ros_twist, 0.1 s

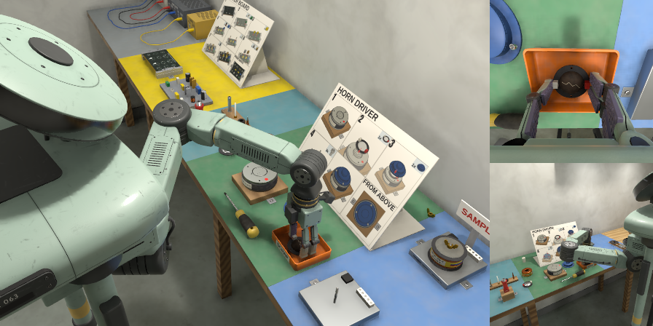R 629 -79 30, 0 0 -100, -24 -97 0, 62. Base. Camera -5 -594 924, 51 60 -62, 76 -65 0

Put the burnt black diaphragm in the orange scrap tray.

twist: {linear: {x: -0.004, y: -0.001, z: -0.005}, angular: {x: 0.01, y: 0.00, z: -0.09}}
gripper: {position: 0.072}
cmd_vel: {linear: {x: 0.000, y: 0.000}, angular: {z: 0.00}}
